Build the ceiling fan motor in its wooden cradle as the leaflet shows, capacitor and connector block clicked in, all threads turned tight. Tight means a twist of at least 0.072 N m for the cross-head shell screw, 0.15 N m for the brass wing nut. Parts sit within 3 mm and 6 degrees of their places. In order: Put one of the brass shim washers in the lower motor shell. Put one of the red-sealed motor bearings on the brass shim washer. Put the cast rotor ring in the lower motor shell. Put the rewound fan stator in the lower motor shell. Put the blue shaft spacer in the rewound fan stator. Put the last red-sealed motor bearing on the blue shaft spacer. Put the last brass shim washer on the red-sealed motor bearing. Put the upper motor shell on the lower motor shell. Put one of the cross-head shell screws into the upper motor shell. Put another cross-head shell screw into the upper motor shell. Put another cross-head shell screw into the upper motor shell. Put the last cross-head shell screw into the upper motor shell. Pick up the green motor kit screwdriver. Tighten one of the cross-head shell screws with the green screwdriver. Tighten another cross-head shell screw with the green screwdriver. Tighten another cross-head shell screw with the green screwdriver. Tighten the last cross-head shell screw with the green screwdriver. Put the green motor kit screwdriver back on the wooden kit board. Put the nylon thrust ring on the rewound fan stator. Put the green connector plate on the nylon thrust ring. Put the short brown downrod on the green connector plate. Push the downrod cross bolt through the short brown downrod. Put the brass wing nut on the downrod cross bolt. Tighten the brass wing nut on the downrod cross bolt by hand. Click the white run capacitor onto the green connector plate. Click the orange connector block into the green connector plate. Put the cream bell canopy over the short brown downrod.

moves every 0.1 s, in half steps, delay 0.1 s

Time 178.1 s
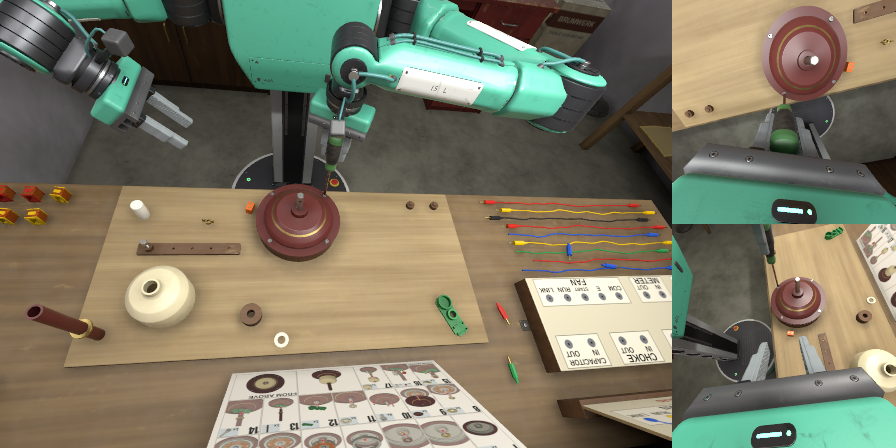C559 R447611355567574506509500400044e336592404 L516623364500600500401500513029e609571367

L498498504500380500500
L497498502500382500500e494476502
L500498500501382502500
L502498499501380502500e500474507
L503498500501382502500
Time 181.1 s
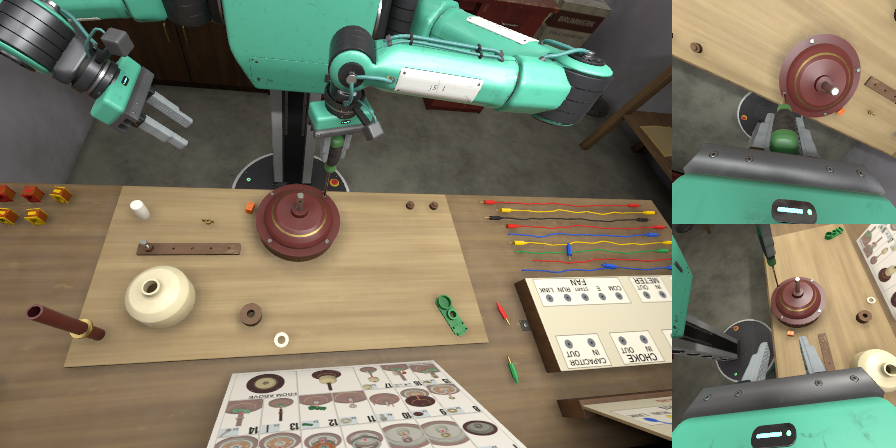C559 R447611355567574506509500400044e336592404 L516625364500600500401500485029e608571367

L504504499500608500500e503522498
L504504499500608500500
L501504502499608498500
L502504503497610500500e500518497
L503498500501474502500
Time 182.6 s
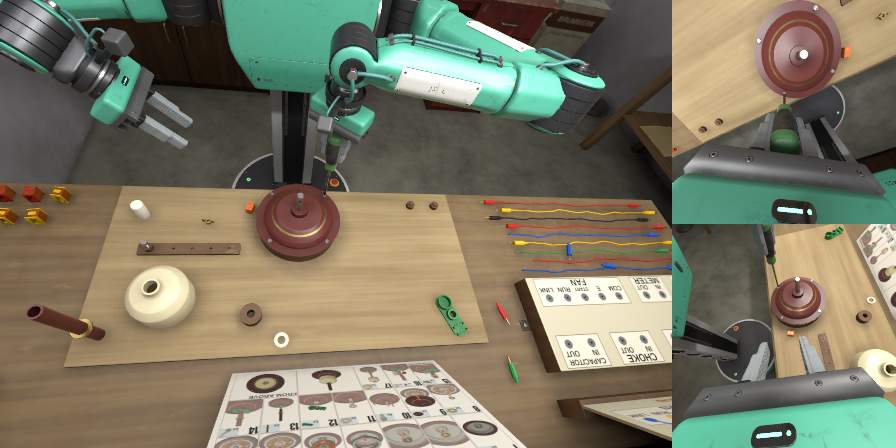C559 R447611355567574506509500400044e336593404 L516623363500600500409500541029e609573366

L517488496500392503500e512474516
L516486488501386502500e514472517
L516484481501388502500e510476515
L515484477500388500500e512476514
L518484473498386501500e510476515
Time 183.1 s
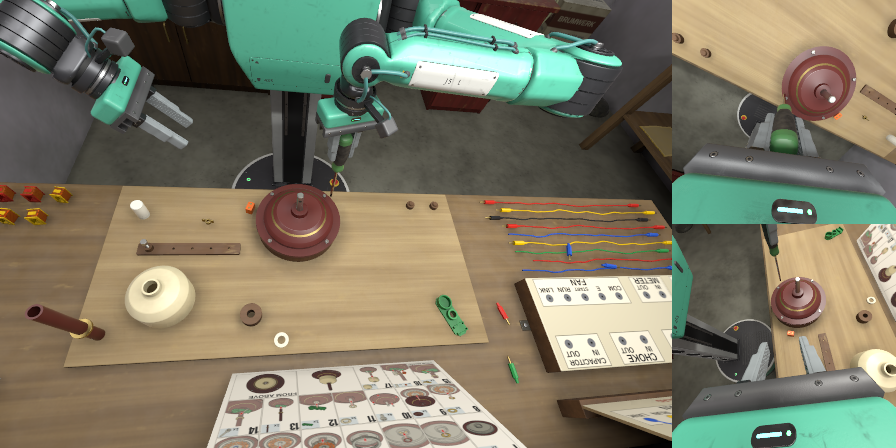C559 R447611355567574506509500400044e336593404 L520619359500600500418500443029e612566370

L516484471498388501500e509478513
L516486467501388502500e505480511
L512488465501388502500e500480507
L507492465498386501500e496480505
L505494462498388501500e492478503
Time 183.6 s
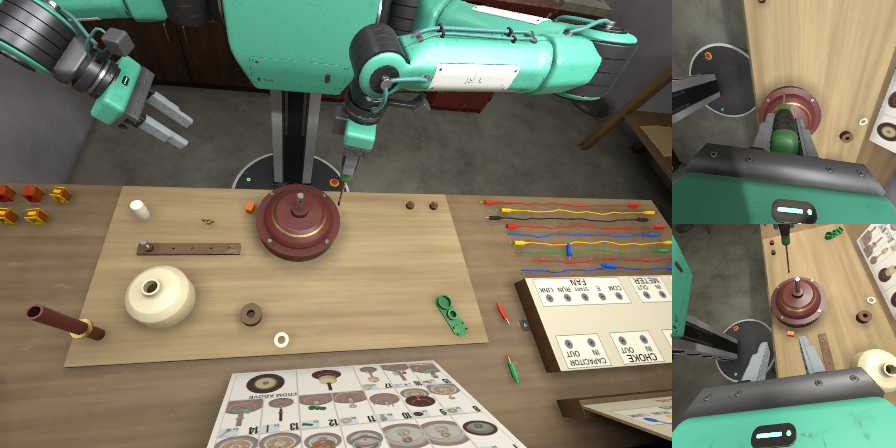C559 R447611355567574506509500400044e336593404 L523617350500600499509499400029e613560373

L505498462500386503500e487482499
L501500460501388502500e485482496
L497504461501388502500
L493504466498388501500
L492506471498388501500e478482493
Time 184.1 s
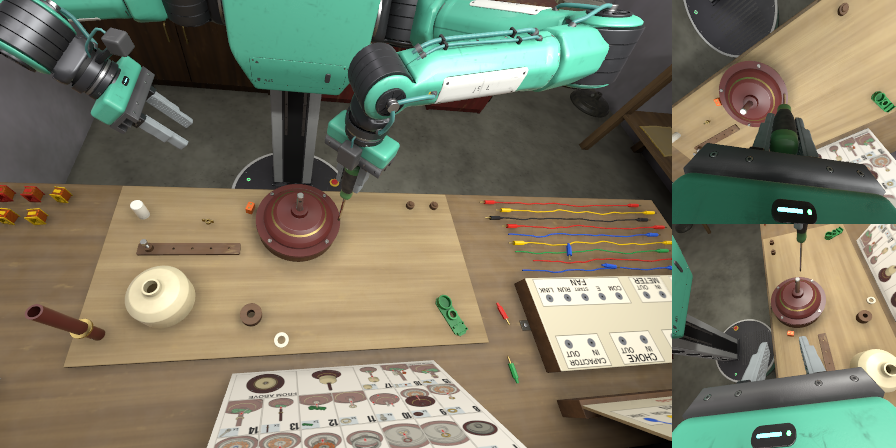C559 R447611355567574506509500400044e336593404 L522618339500600500591500459029e609555372

L490508473498386501500e478480493
L493508476500386503500e478482493
L492508481500388503500e479482495
L495508489500386503500e479480498
L494504495498394501500e482480498
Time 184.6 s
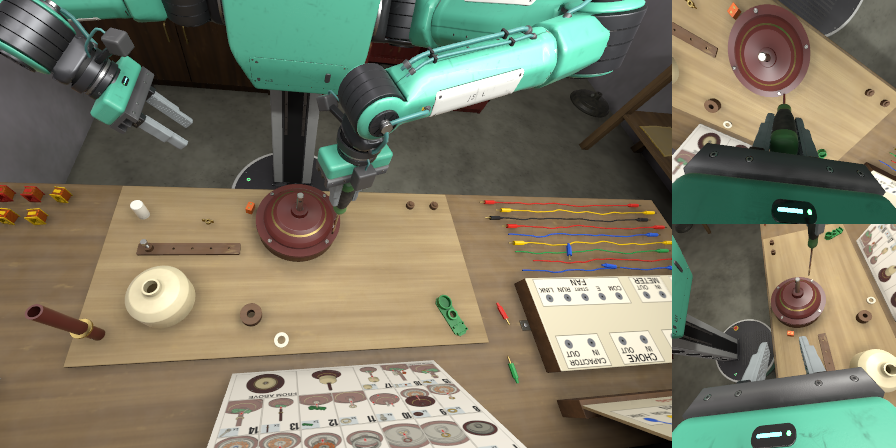C559 R447611355567574506509500400044e336593404 L520620333500600500580500559029e603549371

L497500500498434501500e490488500
hold
L504498499501496502500
hold
hold
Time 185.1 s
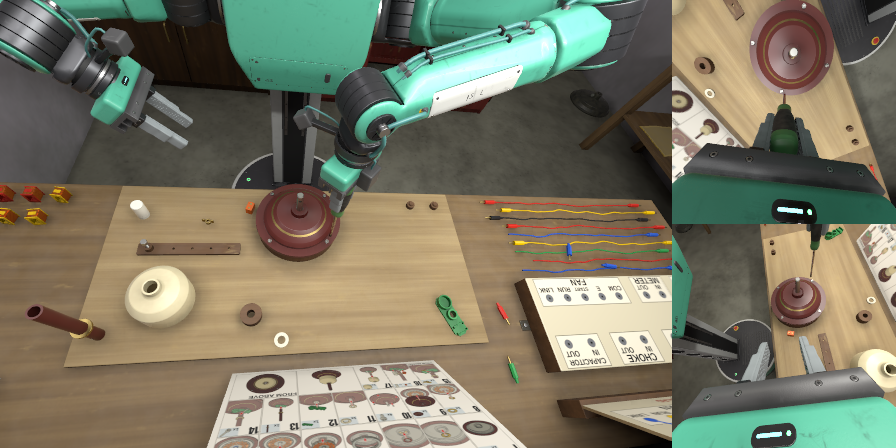C559 R447611355567574506509500400044e336592404 L520621332500600500559500580029e602548372

hold
L501498504
hold
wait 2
L499500498
L494500495
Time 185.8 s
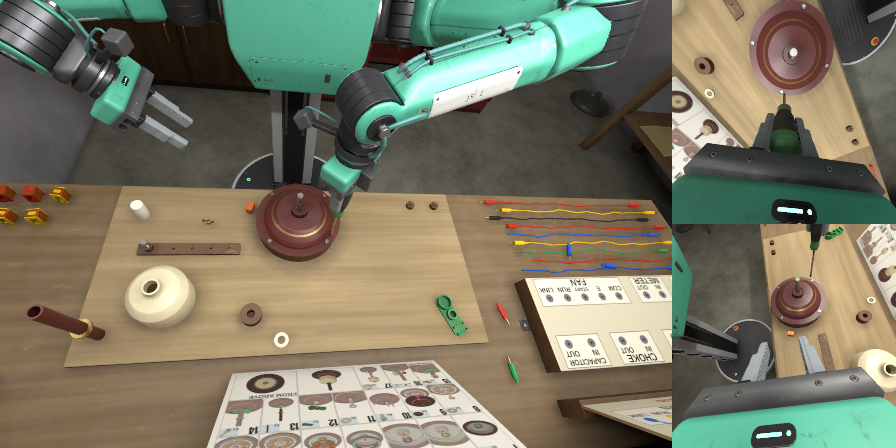C559 R447611355567574506509500400044e336592404 L519621332500600500560500580029e602548371

L493504493
L496506498
L501510502
L502510503
L503508500500522500500
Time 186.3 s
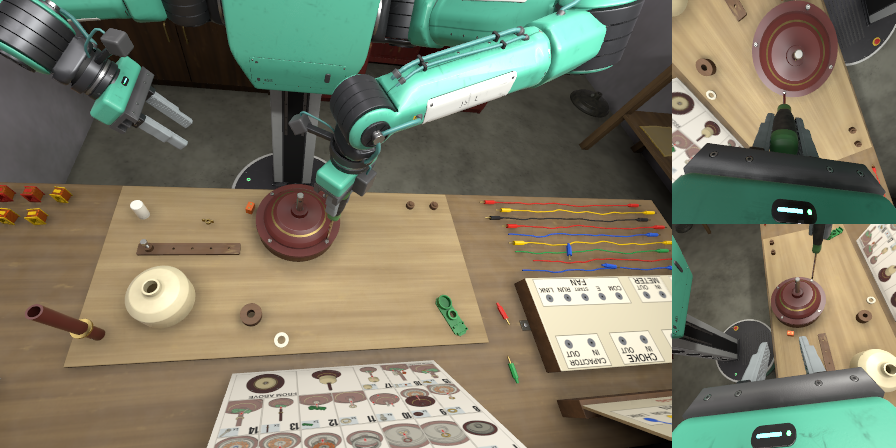C559 R447611355567574506509500400044e336592404 L518623331500600500560500580029e601549370

L500504503499560498500
L500502503499586498500
L500502500502594499500
L498504501502594499500
L500504503500596500500
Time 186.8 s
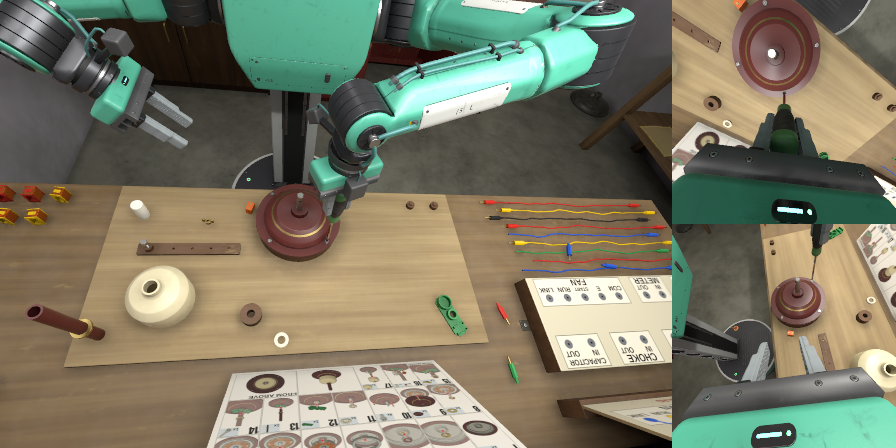C559 R447611355567574506509500400044e336592404 L518624330501600500593500537029e602554368

L500502503500596500500
L501502504500594500500
L501502504500594500500
L501500504500596500500
L501500504500596500500
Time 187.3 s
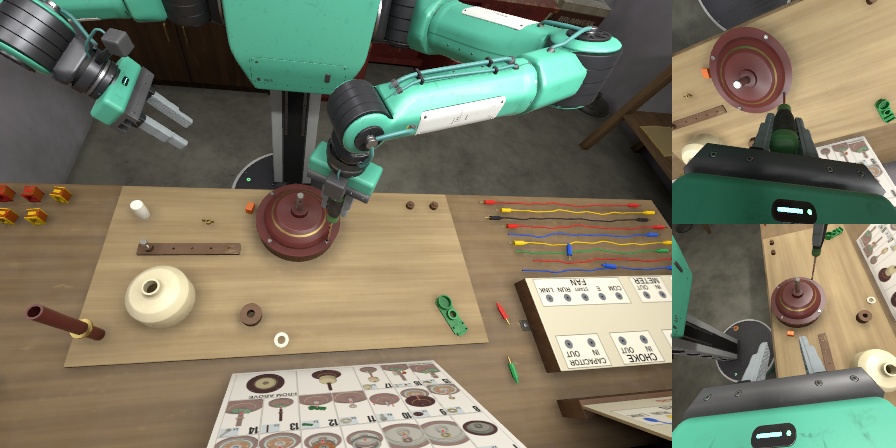C559 R447611355567574506509500400044e336593404 L517624331500600499582499443029e603563366

L502500503500596500500
L500500503502596499500
L501500502502594499500
L502502503500596500500
L505502507498594501500
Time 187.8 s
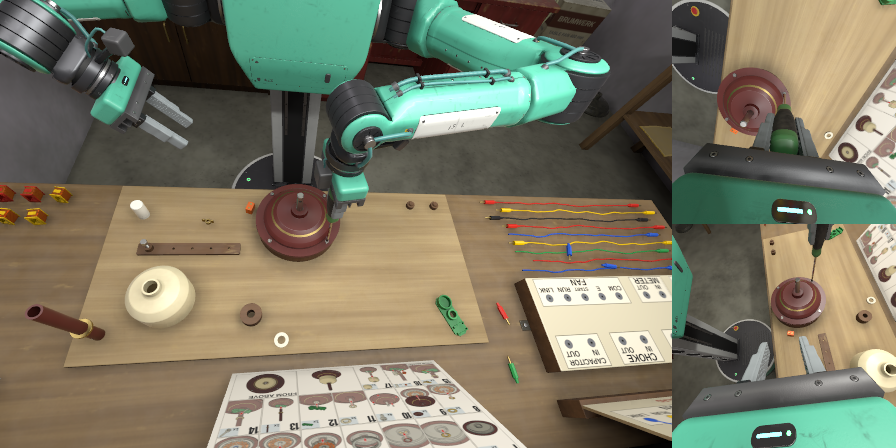C559 R447611355567574506509500400044e336592404 L517624331501600500507500400029e604569364

L505500507498594501500
L502500506499594498500
L500500503500596497500
L500502503500596497500
L505502504500596500500
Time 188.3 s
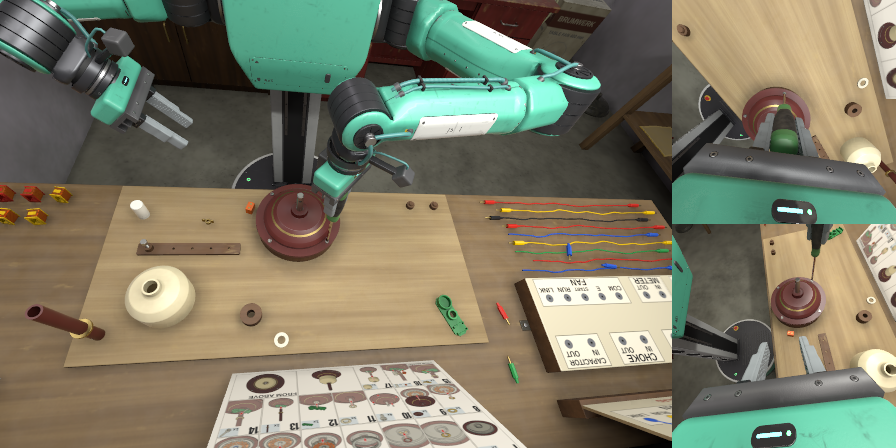C559 R447611355567574506509500400044e336592404 L517624331501600500427501432029e604574363

L506500501501596502500
L506500501501594502500
L504502502500594500500
L501502504499596498500
L502500503499596498500
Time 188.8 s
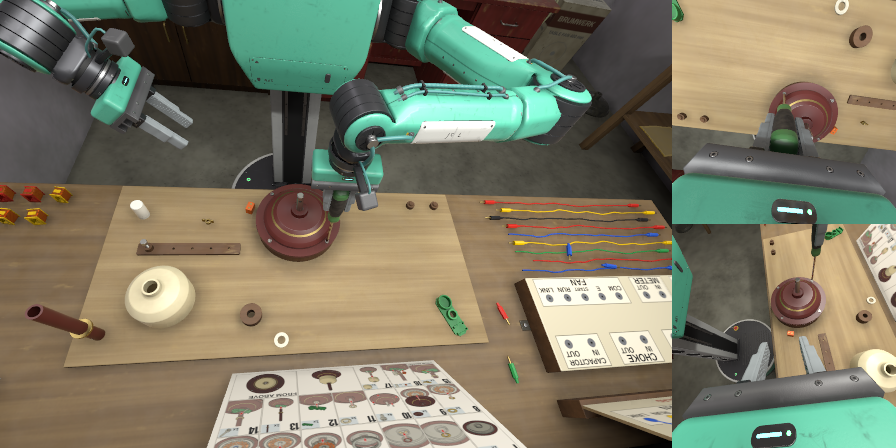C559 R447611355567574506509500400044e336592404 L518624331500600500401500514029e605579363

L504500502500588500500
L503500500501552502500
L503500500501518502500
hold
hold
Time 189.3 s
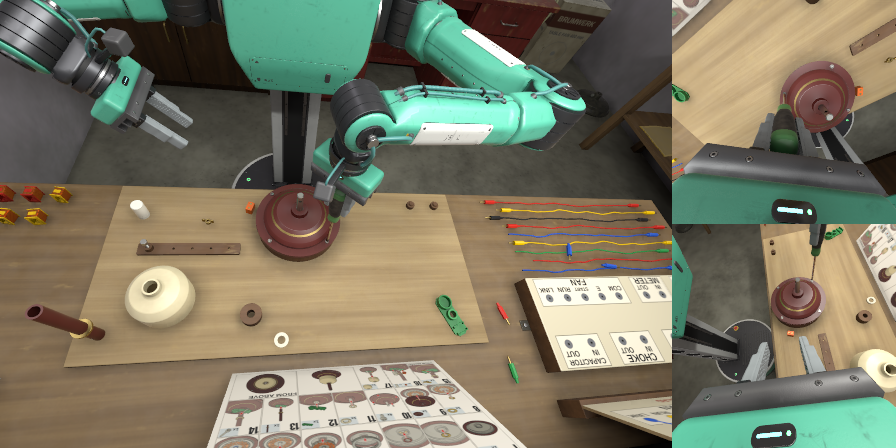C559 R447611355567574506509500400044e336592404 L518624331500600500420500560029e605581363

L501494502500494500500e497490500
L501490502500480500500
L500490503500444500500
L500494507498408501500
L501496504498390501500e498486501
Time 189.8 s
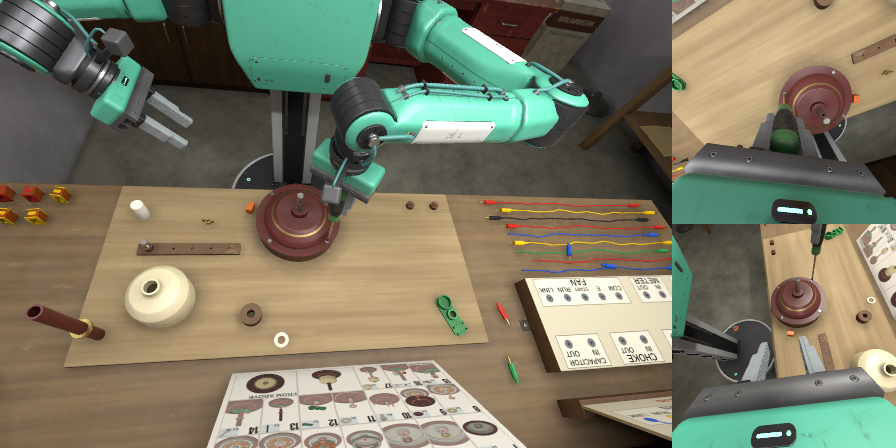C559 R447611355567574506509500400044e336592404 L518623331501600500406500535029e605579363

L502496503500386503500
L500498500501386502500
L500498500501388502500e494488499
L498498501500388500500
L498498501500388500500
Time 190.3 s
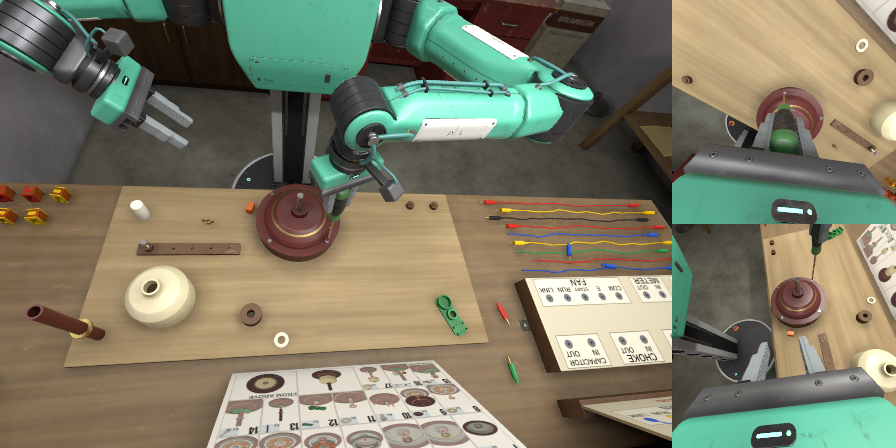C559 R447611355567574506509500400044e336592404 L517623331500600500424500435029e604575363

L500498503498388501500e498486501
L503498500500388503500
L502498499501386502500e498488501
L502498499501384502500
L500496500500388500500e500484503
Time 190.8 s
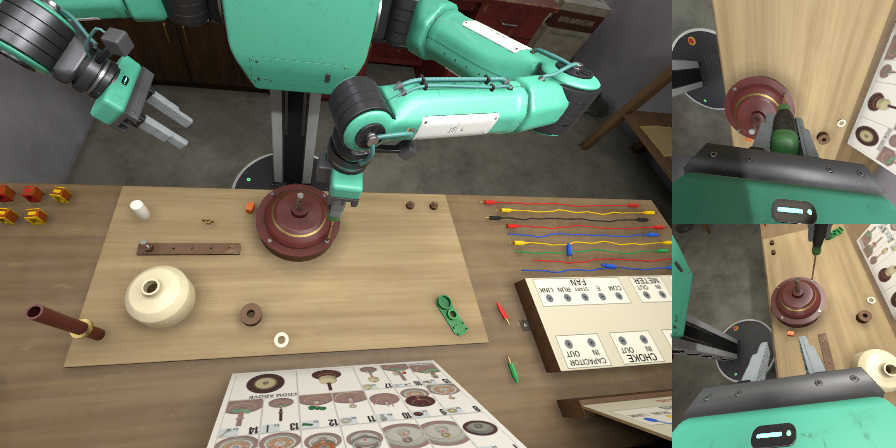C559 R447611355567574506509500400044e336592404 L517623331500600500519500402029e604571364

L500498500500386500500
L502496503498386501500
L507498503500388503500e505484507
L507498500500386503500
L506498501500386503500
